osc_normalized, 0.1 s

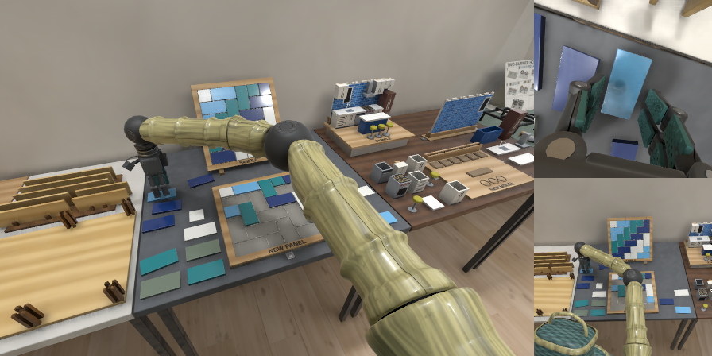R 866 222 45, 0 0 -100, 99 11 0, 56. Base. Camera 134 -18 623, 76 -16 -63, -21 -98 0

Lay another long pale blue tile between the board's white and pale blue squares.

[-0.003, 0.007, -0.045, 0.000, 0.000, 0.000, -0.01, 0.000, 0.000, 0.000]
